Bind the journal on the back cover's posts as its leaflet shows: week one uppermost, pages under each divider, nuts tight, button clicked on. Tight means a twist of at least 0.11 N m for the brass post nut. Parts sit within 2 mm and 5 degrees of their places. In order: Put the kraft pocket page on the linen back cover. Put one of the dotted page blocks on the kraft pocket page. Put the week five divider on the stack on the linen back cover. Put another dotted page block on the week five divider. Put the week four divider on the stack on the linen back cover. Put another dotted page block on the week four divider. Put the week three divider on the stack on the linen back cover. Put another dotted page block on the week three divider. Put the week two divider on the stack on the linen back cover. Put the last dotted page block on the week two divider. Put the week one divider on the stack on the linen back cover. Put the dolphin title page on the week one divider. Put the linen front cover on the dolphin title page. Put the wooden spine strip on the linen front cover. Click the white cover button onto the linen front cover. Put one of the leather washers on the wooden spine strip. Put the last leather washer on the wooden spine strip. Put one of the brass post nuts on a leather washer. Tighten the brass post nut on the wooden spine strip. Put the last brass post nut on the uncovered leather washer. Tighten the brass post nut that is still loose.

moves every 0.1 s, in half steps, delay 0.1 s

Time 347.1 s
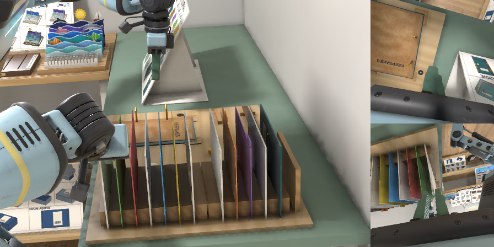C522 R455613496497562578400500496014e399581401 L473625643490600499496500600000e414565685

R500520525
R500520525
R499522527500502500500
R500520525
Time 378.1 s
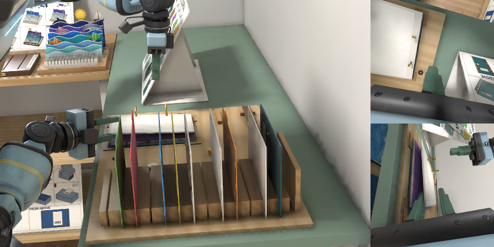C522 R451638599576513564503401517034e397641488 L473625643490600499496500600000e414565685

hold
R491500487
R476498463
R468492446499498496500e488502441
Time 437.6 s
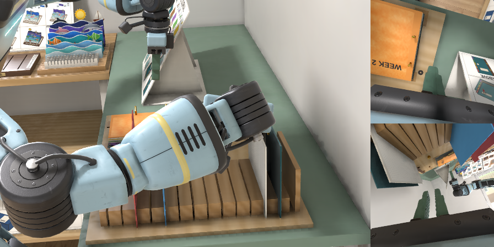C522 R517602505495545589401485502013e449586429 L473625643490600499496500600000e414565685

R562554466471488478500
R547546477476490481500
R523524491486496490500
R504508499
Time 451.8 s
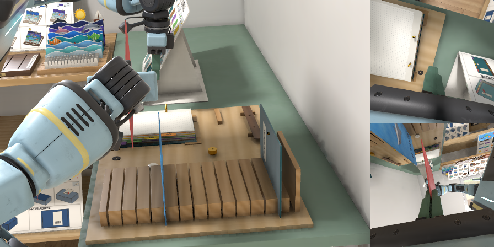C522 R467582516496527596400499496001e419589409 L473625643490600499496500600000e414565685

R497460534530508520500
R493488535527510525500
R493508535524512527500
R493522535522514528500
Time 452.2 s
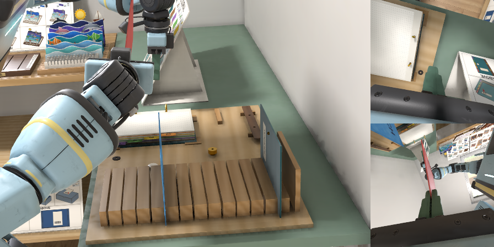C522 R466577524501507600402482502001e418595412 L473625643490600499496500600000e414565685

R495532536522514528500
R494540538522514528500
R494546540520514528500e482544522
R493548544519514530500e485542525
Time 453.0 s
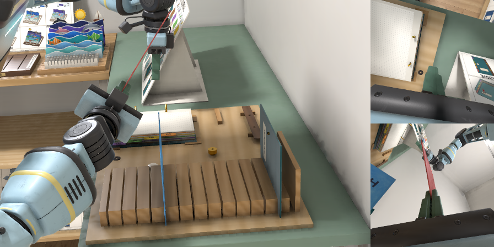C522 R463596543525484595422439511001e412615424 L473625643490600499496500600000e414565685

R490546562513516530500
R490546563511518532500e537520540
R488544565511518532500e532530552
R487544569511518532500e516544568
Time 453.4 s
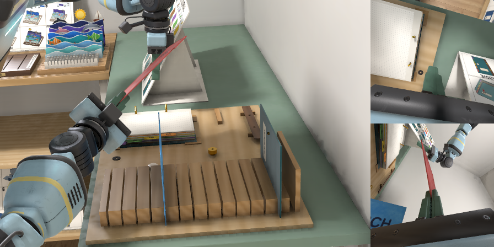C522 R460606558542483589440421513001e417621434 L473625643490600499496500600000e414565685

R484544570509520531500e496554580
R482542570509520531500
R483542568509520531500
R485542568509520531500
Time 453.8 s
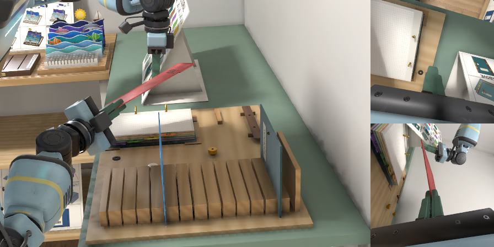C522 R456615573558490581463408515001e413633453 L473625643490600499496500600000e414565685

R485542568509520531500
R485540566509520529500
R486542564509520529500
R487542561509520531500
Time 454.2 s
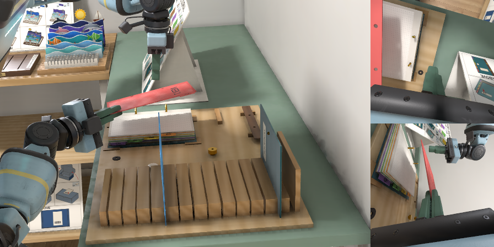C522 R453624588571500571487402513001e401641474 L473625643490600499496500600000e414565685

R489540553509518529500
R494524533506512518500
hold
hold
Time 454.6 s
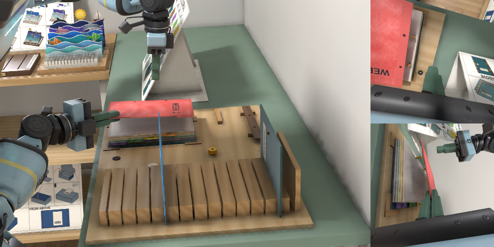C522 R451629596577507564502400509001e393642486 L473625643490600499496500600000e414565685

hold
R499508512499496498500
R500516525
R501516519
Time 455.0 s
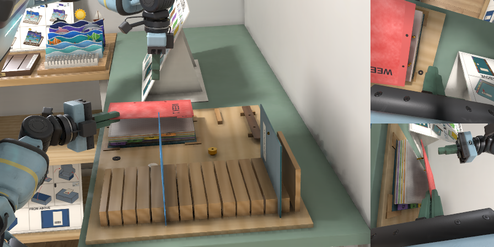C522 R451631598576507565501400510001e394642488 L473625643490600499496500600000e414565685

R500514506
R498514500
R499512498
R500512500497498497500
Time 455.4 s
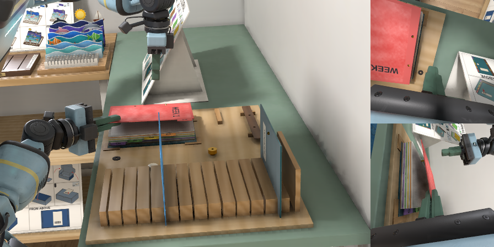C522 R451634599576507565501400510001e393642488 L473625643490600499496500600000e414565685

R500514500495500497500
R500514500495500497500
R500512500495500497500
R500508500495500497500
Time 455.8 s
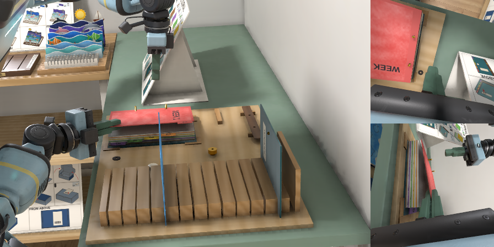C522 R451637599575507565498401514001e394642487 L473625643490600499496500600000e414565685

hold
hold
R500502500500500500514
R500502500500500500513
hold
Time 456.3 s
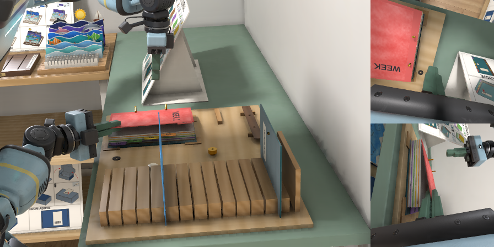C522 R451637599576507565497401514012e394642488 L473625643490600499496500600000e414565685

hold
R497502495
R486502476
R473502454
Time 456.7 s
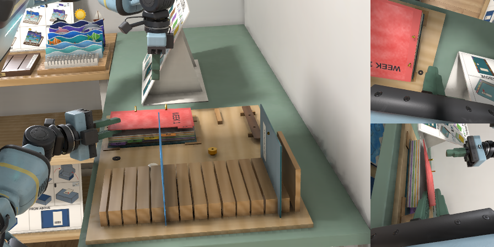C522 R451637598576507565497401514014e393642485 L473625643490600499496500600000e414565685

R468496440497494495500
R470490432494490490500
R479480429489484485500
R488472425486476482500e547478390
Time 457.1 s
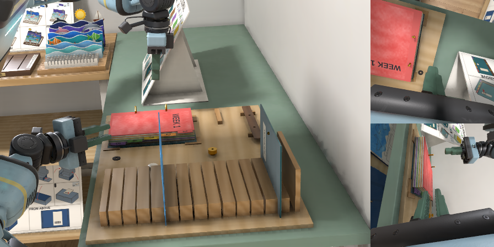C522 R444636585572506569492402517014e392641468 L473625643490600499496500600000e414565685

R499468421485474480500e563464382
R504464420485474478500
R508464420487474478500
R510464420487474478500
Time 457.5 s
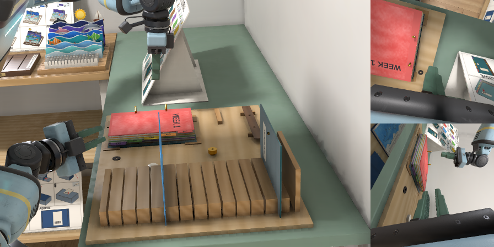C522 R444629567559504581472407525014e406630442 L473625643490600499496500600000e414565685

R512466421486474476500
R515470423486476476500
R519474426487476478500
R521476427487476478500
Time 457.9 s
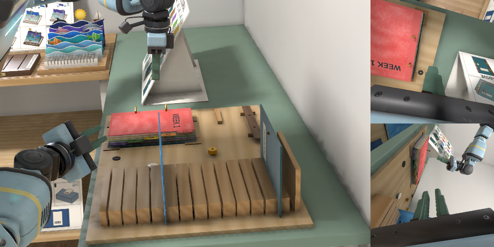C522 R448622550543504590452417527014e413612421 L473625643490600499496500600000e414565685

R520478429487476478500
R519484433485476478500
R521486435483476477500e456466468
R521484435483478477500e472462472
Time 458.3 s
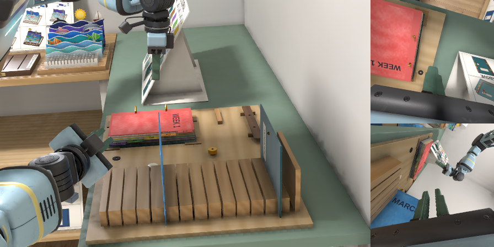C522 R452618534527509596434429525014e405600410 L473625643490600499496500600000e414565685

R522478438483478477500
R524480440481480477500
R527480441481480477500
R527482441481480479500
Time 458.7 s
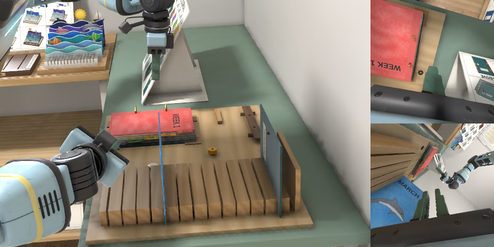C522 R458614520514519597419446522014e404590405 L473625643490600499496500600000e414565685

R529482443479480478500
R533482444479482476500
R536484447479482476500
R536488449477482478500
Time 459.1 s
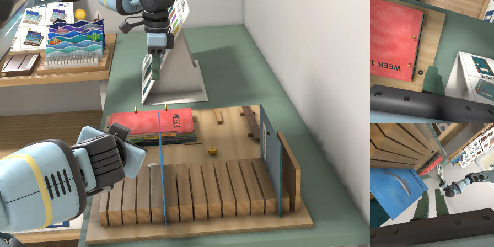C522 R465610507504532595408464516014e406583403 L473625643490600499496500600000e414565685

R539490452477482478500
R539494458479482478500
R541500467479482478500
R541508477476482480500
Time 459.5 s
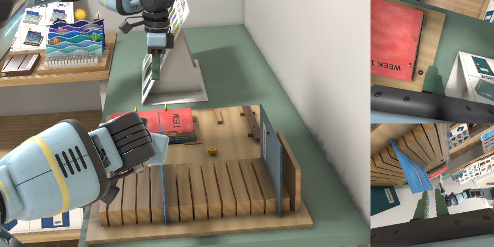C522 R473608497498547588402483507014e412584405 L473625643490600499496500600000e414565685

R539516491477482478500e546516520
R534520503479484478500
R522514503485490486500
R508506502
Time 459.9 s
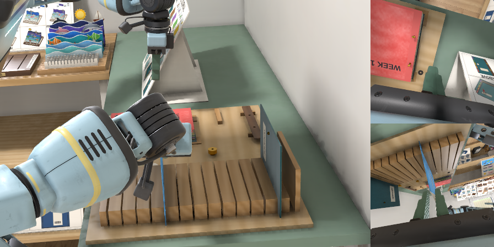C522 R481612496496561579400499496014e421587409 L473625643490600499496500600000e414565685

hold
hold
R498508510
R497518522
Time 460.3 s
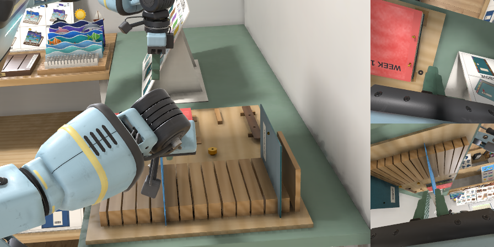C522 R482612496496562578400500495014e421588409 L473625643490600499496500600000e414565685

R497522526
R499520527
R499522527
R500520525
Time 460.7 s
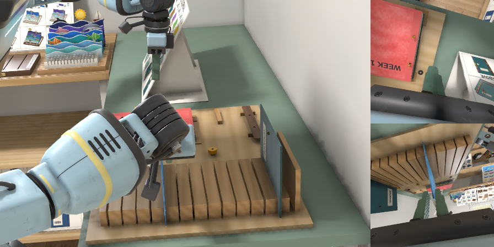C522 R481617502496562578400500495014e423592412 L473625643490600499496500600000e414565685

R500512516
hold
hold
R500500498500500500486
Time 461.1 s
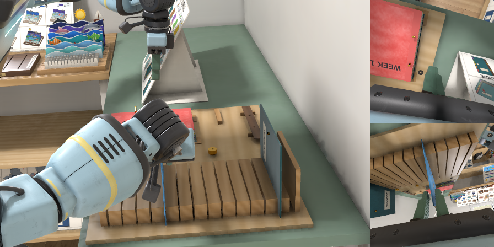C522 R481619505496562578400500495014e423593413 L473625643490600499496500600000e414565685

hold
R500500500
hold
hold
hold
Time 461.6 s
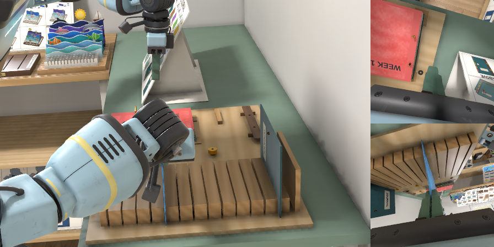C522 R481619505496562578400500495001e423593413 L473625643490600499496500600000e414565685

R501466502
R500432506504500499500
R500412516516500500500
R501406529529500499500
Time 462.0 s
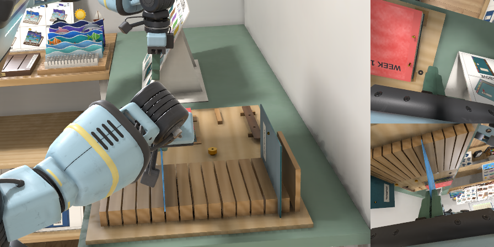C522 R481607507496558582400500495001e425591413 L473625643490600499496500600000e414565685

R499406535535500499500e509504506
R499408537537500501500e508508508
R499410537539500502500e511516515
R499414537538500504500e510522517
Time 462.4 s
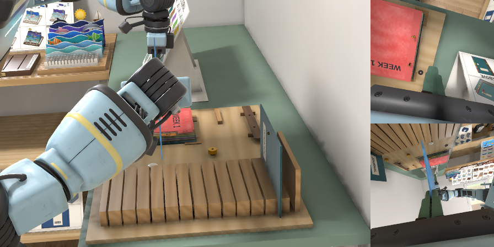C522 R481586515496534594400500495001e427593415 L473625643490600499496500600000e414565685

R495436534534504511500
R492460533530508518500
R488486532527510525500
R486506531524512527500
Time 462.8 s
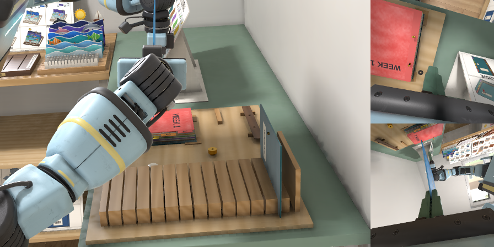C522 R479577522498511599401488500001e427598418 L473625643490600499496500600000e414565685

R483522533524512527500
R483532533522512528500
R483538535522512528500
R482544539522514528500
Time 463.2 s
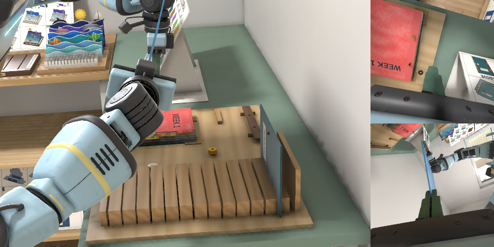C522 R475583529507495600406466505001e420607421 L473625643490600499496500600000e414565685

R483546541519514530500
R483546543519514530500e472538522
R482546547519514530500e475536525
R481546551515516531500e479536528
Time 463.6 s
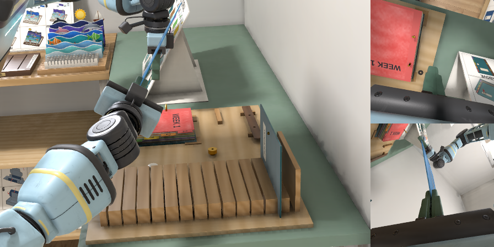C522 R471593539521483596417445508001e413616426 L473625643490600499496500600000e414565685

R482544555513516530500e491528529
R480542561513516530500e510518525
R479540565512516532500e533508525
R477542566512518532500
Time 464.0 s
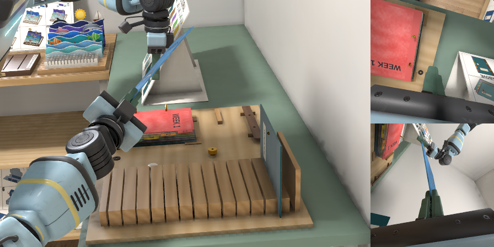C522 R466602553537481591434426511001e415621432 L473625643490600499496500600000e414565685

R476546568509518531500
R476546570509518531500
R475544572508518533500
R473546572508518533500
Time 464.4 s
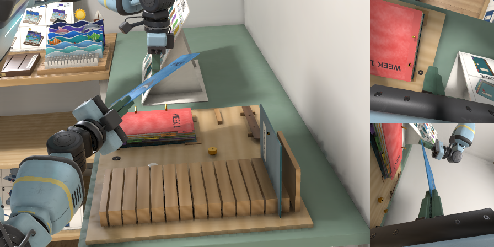C522 R461612568553486584456411513001e417629446 L473625643490600499496500600000e414565685

R473546572509518531500
R474546570509520531500
R476546568509520531500
R479546567509520531500
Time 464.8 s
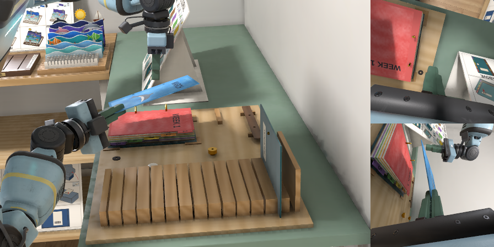C522 R455622584567496574480403512001e406639467 L473625643490600499496500600000e414565685

R481546565509518531500
R483542558507518529500
R489524534504512517500
hold
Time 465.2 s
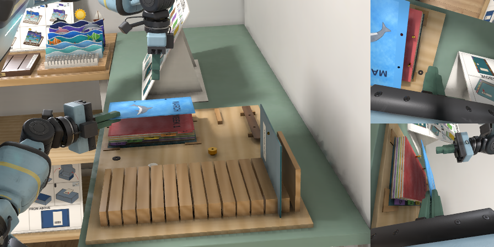C522 R451630595576506565501400509001e395642485 L473625643490600499496500600000e414565685

hold
R502500499500498500500
hold
R500500500
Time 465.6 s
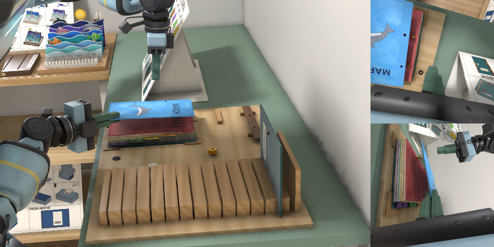C522 R451630595575507566501400509001e395642484 L473625643490600499496500600000e414565685

R500502502
R498506514498500500500
R498510524498502500500
R499512520
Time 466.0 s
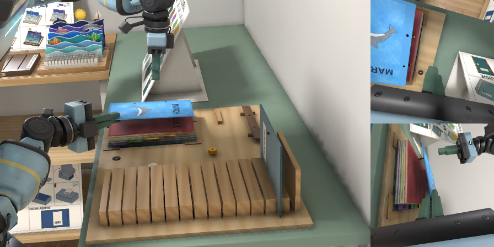C522 R451631598576507565501400510001e395641487 L473625643490600499496500600000e414565685

R498512508
R500512500
R500512498
R500512500496500499500
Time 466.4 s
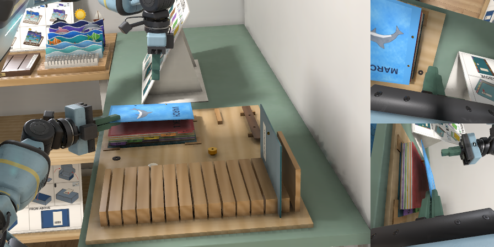C522 R451634599576507565501400510001e394641488 L473625643490600499496500600000e414565685

R500512500495500497500
R500512500495500495500
R500510500
R500508500496500499500
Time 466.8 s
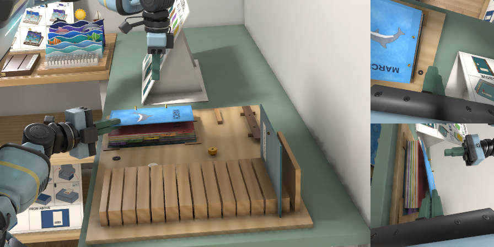C522 R451636599576506565498401512001e394641488 L473625643490600499496500600000e414565685

hold
hold
hold
R500500500500500500514
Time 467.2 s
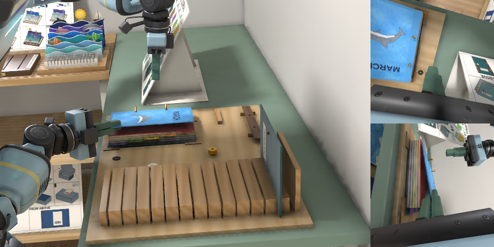C522 R451637599576508565498401514001e394641488 L473625643490600499496500600000e414565685

R500500500500500500513
hold
hold
R491502487
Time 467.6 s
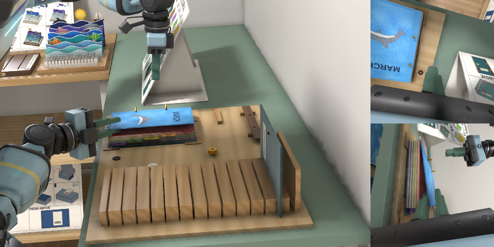C522 R451636599576507565498401514014e394641488 L473625643490600499496500600000e414565685

R476502465
R469498445499498498500
R471490435496494493500
R480478431491488485500
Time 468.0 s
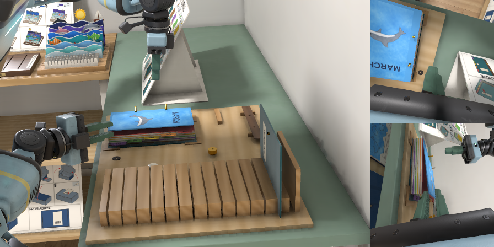C522 R446636589575507566495401515014e391642476 L473625643490600499496500600000e414565685

R492468428487484478500
R505458425484480475500
R515454425484478473500
R525456426484480473500
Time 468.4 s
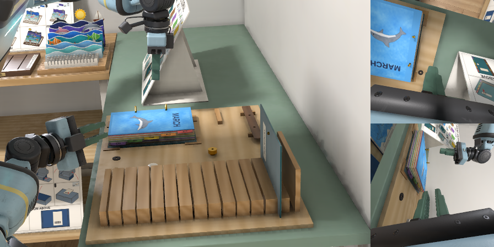C522 R446628572565502576475406524014e401636454 L473625643490600499496500600000e414565685

R533460426484480473500
R541464428486478476500
R549470428486478476500
R555476429484480475500
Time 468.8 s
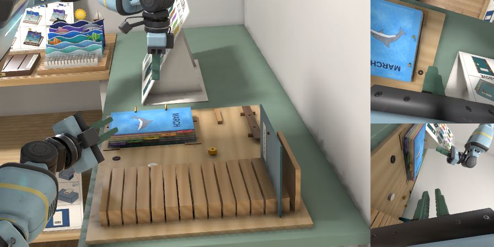C522 R455620556552500585454416529014e415621432 L473625643490600499496500600000e414565685

R559480430484480475500
R563484431484478475500
R564488434481478477500
R566490434479478478500
